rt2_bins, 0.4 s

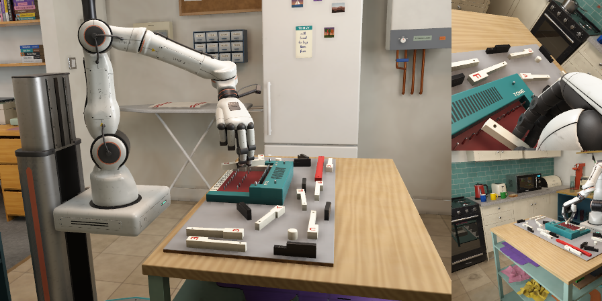R 494 34 104, 2 -1 -100, 43 -90 2, 8, tips 21 52 176, 34 81 178, 9 81 178, -14 61 80, -31 60 73. Base. Camera 766 -1240 434, -24 94 -22, 97 24 -3

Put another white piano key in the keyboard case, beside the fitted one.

0 134 190 122 127 129 51 255 128 128 128 128 128 128 128 128 128 128 128 128 128 128 128 128 128 128
